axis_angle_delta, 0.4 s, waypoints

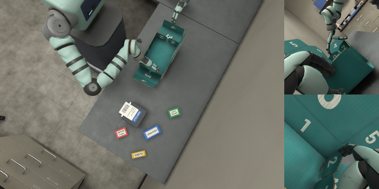R 469 -85 868, 6 0 -100, 100 -6 6, 81, tips 12 -31 88, 18 110 90, 4 111 91. L 465 259 885, 9 -49 -87, -7 86 -50, 34, tips 13 -19 104, 18 -64 105, 3 -66 105. Base. Camera 612 -402 1888, -8 14 -99, 87 50 0

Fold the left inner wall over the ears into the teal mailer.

right position: -0.1 -0.1 -0.7; rotation: 0.11 0.99 0.07 1.9; thumb: 0.2 0.1 0.1; index: -0.1 0.1 -0.1; middle: 0.0 -0.8 0.6
left position: 0.9 -7.6 3.0; rotation: -0.99 -0.15 0.01 5.6; gripper: 4.4; thumb: 0.0 0.8 0.1; index: 0.0 -0.4 0.0; middle: 0.1 -0.4 0.1
base: 0.0 0.0 0.0
